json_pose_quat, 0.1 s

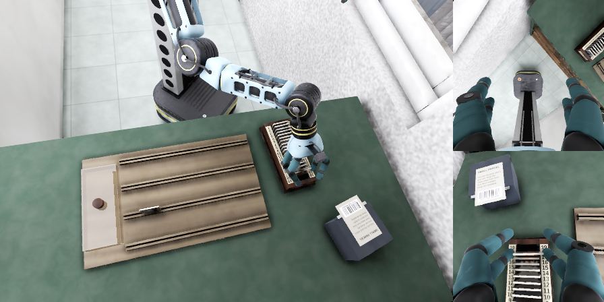R 673 -430 94, 51 -29 -81, -64 -75 -13, 45, tips 19 -31 131, 19 31 131, -19 31 132, -19 -32 131. L 494 -4 336, 0 0 -100, 0 -100 0, 112, tips 19 66 131, 19 -66 131, -19 -66 131, -19 66 131. Base. Camera 556 -771 759, -14 38 -92, 84 54 10
{"right": {"position": [0.673, -0.430, 0.094], "rotation": [0.044, 0.886, -0.348, 0.305], "gripper": 0.045, "thumb": [0.019, -0.031, 0.131], "index": [0.019, 0.031, 0.131], "middle": [-0.019, 0.031, 0.132], "ring": [-0.019, -0.032, 0.131]}, "left": {"position": [0.494, -0.004, 0.336], "rotation": [0.001, -1.000, 0.000, 0.001], "gripper": 0.112, "thumb": [0.019, 0.066, 0.131], "index": [0.019, -0.066, 0.131], "middle": [-0.019, -0.066, 0.131], "ring": [-0.019, 0.066, 0.131]}, "base": [0.000, 0.000, 0.000]}

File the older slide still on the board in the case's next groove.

{"right": {"position": [0.675, -0.428, 0.085], "rotation": [0.071, 0.890, -0.339, 0.296], "middle": [-0.019, 0.026, 0.131], "ring": [-0.019, -0.027, 0.130]}, "left": {"rotation": [0.000, -1.000, 0.000, 0.001]}}
